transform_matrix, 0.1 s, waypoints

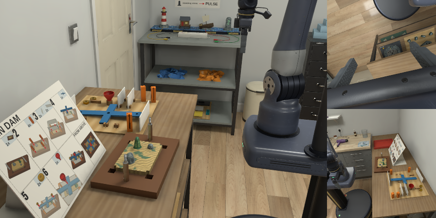R 209 -259 1144, 0 0 -100, 0 100 0, 110. Base. Camera 227 1163 1492, 20 -89 -42, -97 -22 1
matrix: -1.000 0.000 -0.001 0.209 0.000 1.000 0.001 -0.259 0.001 0.001 -1.000 1.144; gripper: 0.110
base: 0.000 0.000 0.000

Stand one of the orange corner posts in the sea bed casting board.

matrix: -1.000 0.000 0.000 0.208 0.000 1.000 0.000 -0.258 0.000 0.000 -1.000 1.144
base: 0.039 -0.056 0.000
